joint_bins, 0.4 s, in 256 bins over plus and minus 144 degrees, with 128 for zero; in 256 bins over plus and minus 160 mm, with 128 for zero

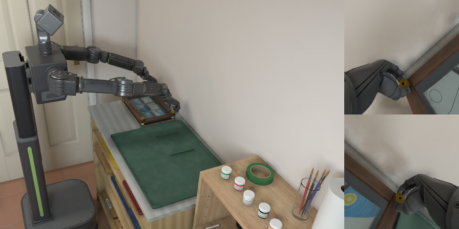R joints 83 15 -113 43 77 -38 45, 726 -154 897, -1 0 -100, 100 -1 -1, 19, tips 12 23 104, 20 55 105, 5 55 105, -8 34 55, -18 33 49. L joints 75 18 -91 46 60 -45 40, 722 156 897, 0 0 -100, -100 1 0, 18, tips 14 -24 104, 19 -54 105, 5 -54 104, -8 -33 54, -18 -33 49. Torso joints 769. Base. Camera -143 -1773 2000, 40 75 -52, 90 -44 6

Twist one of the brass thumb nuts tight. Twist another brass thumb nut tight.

128 128 128 128 127 127 130 6 130 139 121 127 120 125 127 120 124 128 128 127 128 128 127 128 128 129 128 129 128 126 5 128 122 124 127 131 127 127 132 126 128 128 126 128 128 126 128 128 128 128
